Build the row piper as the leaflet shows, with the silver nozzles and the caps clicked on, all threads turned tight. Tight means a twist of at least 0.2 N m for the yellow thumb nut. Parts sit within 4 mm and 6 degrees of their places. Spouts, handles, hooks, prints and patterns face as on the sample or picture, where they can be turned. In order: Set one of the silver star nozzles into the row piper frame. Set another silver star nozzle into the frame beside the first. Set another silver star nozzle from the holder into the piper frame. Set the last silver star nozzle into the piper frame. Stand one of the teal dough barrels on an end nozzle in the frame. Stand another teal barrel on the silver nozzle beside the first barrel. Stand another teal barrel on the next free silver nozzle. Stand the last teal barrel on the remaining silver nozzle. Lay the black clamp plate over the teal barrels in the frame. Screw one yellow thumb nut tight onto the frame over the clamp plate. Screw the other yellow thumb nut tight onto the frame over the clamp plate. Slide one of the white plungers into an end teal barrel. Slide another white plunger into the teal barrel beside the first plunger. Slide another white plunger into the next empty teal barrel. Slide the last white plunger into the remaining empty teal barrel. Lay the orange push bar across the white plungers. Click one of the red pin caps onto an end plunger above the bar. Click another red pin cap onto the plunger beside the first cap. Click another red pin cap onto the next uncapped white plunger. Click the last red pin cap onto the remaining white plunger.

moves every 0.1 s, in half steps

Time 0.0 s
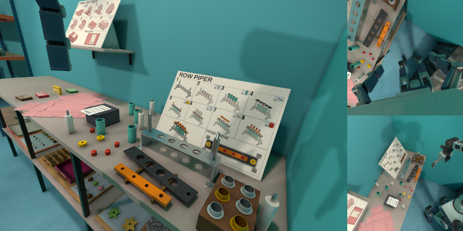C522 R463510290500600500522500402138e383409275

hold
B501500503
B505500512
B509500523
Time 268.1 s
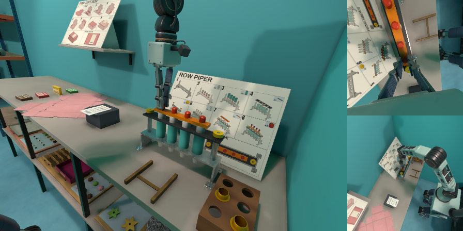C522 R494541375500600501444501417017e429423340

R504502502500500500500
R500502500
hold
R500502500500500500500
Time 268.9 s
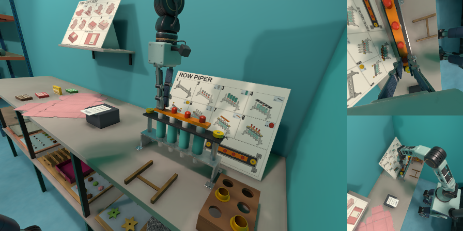C522 R494541375500600500444500417017e429423339

hold
hold
hold
R500486500
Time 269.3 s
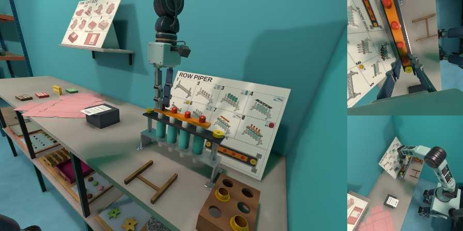C522 R494541375500600500444500417030e429423339

R500470500500500500540
R495446497500500500540
R490426493500500500540
R484416487498500499540
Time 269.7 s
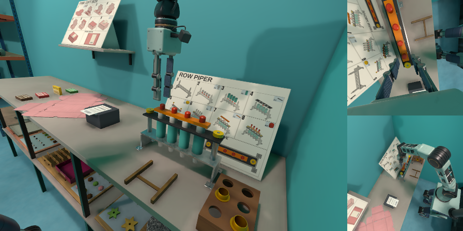C522 R493533374500600500444500417041e425419335

R478414481498500499533
R478428481
R482446483
R487466491
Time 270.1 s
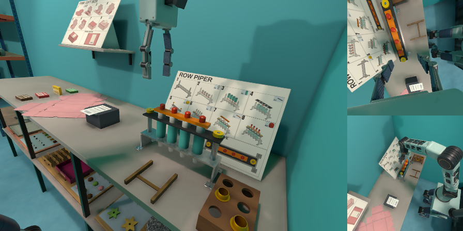C522 R489514370501600500444500417080e418414326

R491480495
R495488497
R498492499
hold
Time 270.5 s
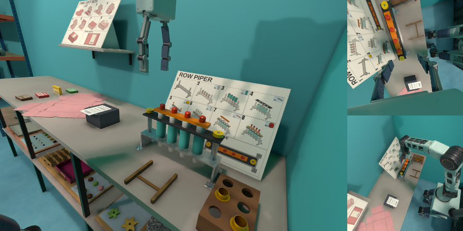C522 R487511369501600500444500417080e417413324

hold
hold
hold
hold
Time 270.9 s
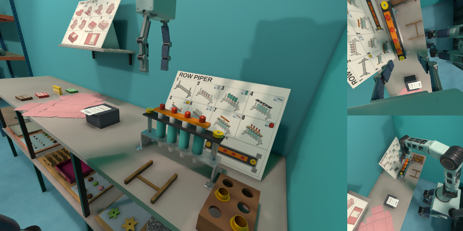C522 R487511369500600499444500417080e417413325

hold
hold
hold
hold
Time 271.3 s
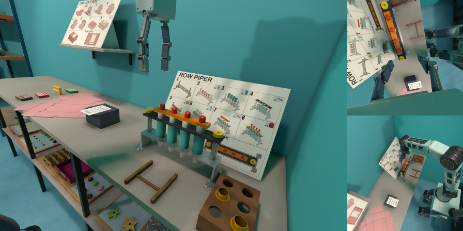C522 R487511369500600499444500417080e417413325

done
